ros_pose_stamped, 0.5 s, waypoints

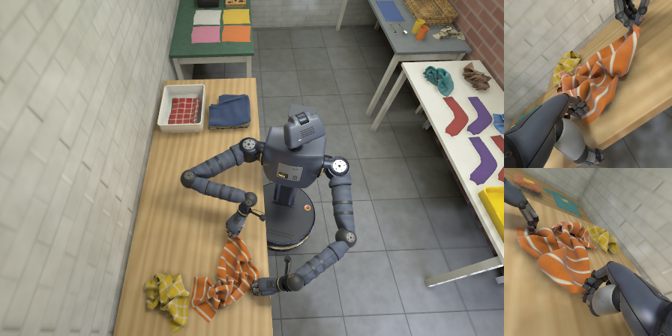R 445 -191 73, 11 -2 -99, 88 -47 10, 0, tips 18 47 120, 22 61 126, 4 59 126, -13 54 122, -28 55 109. L 640 -4 12, 4 -13 -99, -26 96 -14, 76, tips 15 -1 124, 21 -93 125, 4 -92 125, -13 -93 122, -27 -91 108. Base. Camera 856 7 1423, -51 -14 -85, -26 97 -1
right_pose: {position: {x: 0.4448, y: -0.1908, z: 0.0727}, orientation: {x: 0.855, y: 0.516, z: 0.041, w: 0.035}}
right_gripper: {position: 0.0000}
right_thumb: {thumb_x: 0.0177, thumb_y: 0.0470, thumb_z: 0.1205}
right_index: {index_x: 0.0218, index_y: 0.0611, index_z: 0.1256}
right_middle: {middle_x: 0.0045, middle_y: 0.0591, middle_z: 0.1256}
right_ring: {ring_x: -0.0127, ring_y: 0.0537, ring_z: 0.1218}
right_little: {little_x: -0.0279, little_y: 0.0549, little_z: 0.1093}
left_pose: {position: {x: 0.6396, y: -0.0043, z: 0.0121}, orientation: {x: -0.132, y: 0.989, z: -0.069, w: 0.009}}
left_gripper: {position: 0.0764}
left_thumb: {thumb_x: 0.0147, thumb_y: -0.0011, thumb_z: 0.1243}
left_index: {index_x: 0.0210, index_y: -0.0926, index_z: 0.1252}
left_middle: {middle_x: 0.0039, middle_y: -0.0925, middle_z: 0.1249}
left_ring: {ring_x: -0.0126, ring_y: -0.0933, ring_z: 0.1218}
left_little: {little_x: -0.0269, little_y: -0.0913, little_z: 0.1084}
base: {forward: 0.0000, left: 0.0000, turn_left: 0.000}

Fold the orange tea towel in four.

right_pose: {position: {x: 0.4445, y: -0.1908, z: 0.0727}, orientation: {x: 0.855, y: 0.516, z: 0.041, w: 0.035}}
right_thumb: {thumb_x: 0.0182, thumb_y: 0.0651, thumb_z: 0.1113}
right_index: {index_x: 0.0203, index_y: 0.0433, index_z: 0.1185}
right_middle: {middle_x: 0.0045, middle_y: 0.0501, middle_z: 0.1215}
right_ring: {ring_x: -0.0126, ring_y: 0.0543, ring_z: 0.1218}
right_little: {little_x: -0.0278, little_y: 0.0553, little_z: 0.1093}
left_pose: {position: {x: 0.6385, y: -0.0010, z: 0.0083}, orientation: {x: -0.132, y: 0.988, z: -0.084, w: 0.011}}
left_gripper: {position: 0.0765}
left_thumb: {thumb_x: 0.0147, thumb_y: -0.0012, thumb_z: 0.1244}
left_index: {index_x: 0.0210, index_y: -0.0931, index_z: 0.1250}
left_middle: {middle_x: 0.0039, middle_y: -0.0927, middle_z: 0.1249}
left_ring: {ring_x: -0.0126, ring_y: -0.0935, ring_z: 0.1218}
left_little: {little_x: -0.0273, little_y: -0.0941, little_z: 0.1072}
base: {forward: 0.0001, left: 0.0000, turn_left: 0.000}
